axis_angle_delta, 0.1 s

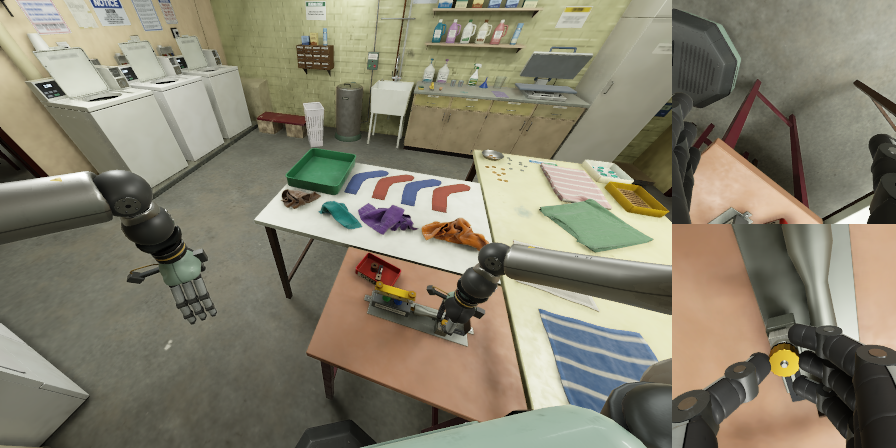R 381 -411 936, 0 0 -100, 78 -63 -1, 19, tips 0 -19 145, 23 12 145, 0 18 147, -23 13 146. L 497 283 1133, 1 0 -100, 97 26 1, 126, tips 0 76 145, 23 -74 147, 0 -74 147, -23 -74 147. Base. Camera 136 -14 1656, 72 -12 -69, -16 -99 0

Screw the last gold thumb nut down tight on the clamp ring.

right position: 0.1 -0.1 0.0; rotation: -0.12 0.03 0.99 0.4; gripper: 1.7; thumb: 0.0 0.0 0.0; index: 0.0 0.0 0.0; ring: 0.0 0.0 -0.1
left position: 0.0 0.0 0.0
base: 0.0 0.0 0.0
